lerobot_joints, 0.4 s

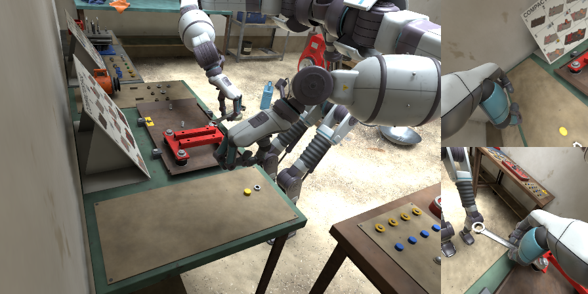R joints 109 46 -108 125 101 -46 -46, 437 -24 60, -4 -1 -100, -41 91 0, 14, tips 22 41 153, 34 75 154, 9 75 154. L joints 108 83 -91 119 61 -52 42, 649 417 175, 0 0 -100, -100 9 0, 16, tips 24 -33 133, 26 -84 135, 9 -54 93. Torso joints 453. Base. Camera 979 856 608, -42 -70 -57, -89 44 12
{"right_j1.pos": 108.6, "right_j2.pos": 45.6, "right_j3.pos": -108.3, "right_j4.pos": 124.6, "right_j5.pos": 100.9, "right_j6.pos": -45.9, "right_j7.pos": -46.4, "right_grip.pos": 12, "right_thumb_x.pos": 21.7, "right_thumb_y.pos": 40.5, "right_thumb_z.pos": 152.8, "right_index_x.pos": 33.9, "right_index_y.pos": 75.0, "right_index_z.pos": 153.7, "right_middle_x.pos": 9.3, "right_middle_y.pos": 75.4, "right_middle_z.pos": 154.0, "left_j1.pos": 108.2, "left_j2.pos": 82.9, "left_j3.pos": -91.5, "left_j4.pos": 119.3, "left_j5.pos": 61.0, "left_j6.pos": -52.1, "left_j7.pos": 41.5, "left_grip.pos": 14, "left_thumb_x.pos": 24.1, "left_thumb_y.pos": -32.6, "left_thumb_z.pos": 132.9, "left_index_x.pos": 25.9, "left_index_y.pos": -84.0, "left_index_z.pos": 135.1, "left_middle_x.pos": 8.5, "left_middle_y.pos": -54.1, "left_middle_z.pos": 92.7, "t1.pos": 452.6, "forward.pos": 0.0, "left.pos": 0.0, "turn_left.pos": 0.0}

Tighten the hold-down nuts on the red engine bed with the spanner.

{"right_j1.pos": 108.6, "right_j2.pos": 45.2, "right_j3.pos": -108.1, "right_j4.pos": 124.2, "right_j5.pos": 101.0, "right_j6.pos": -46.1, "right_j7.pos": -46.4, "right_grip.pos": 0, "right_thumb_x.pos": 23.6, "right_thumb_y.pos": 62.3, "right_thumb_z.pos": 145.1, "right_index_x.pos": 32.4, "right_index_y.pos": 64.9, "right_index_z.pos": 150.0, "right_middle_x.pos": 8.5, "right_middle_y.pos": 66.2, "right_middle_z.pos": 149.9, "left_j1.pos": 108.2, "left_j2.pos": 82.9, "left_j3.pos": -91.5, "left_j4.pos": 119.3, "left_j5.pos": 61.0, "left_j6.pos": -52.0, "left_j7.pos": 41.5, "left_grip.pos": 13, "left_thumb_x.pos": 24.1, "left_thumb_y.pos": -32.4, "left_thumb_z.pos": 132.9, "left_index_x.pos": 26.0, "left_index_y.pos": -84.0, "left_index_z.pos": 135.0, "left_middle_x.pos": 8.5, "left_middle_y.pos": -53.9, "left_middle_z.pos": 92.2, "t1.pos": 452.6, "forward.pos": 0.0, "left.pos": 0.1, "turn_left.pos": 0.0}
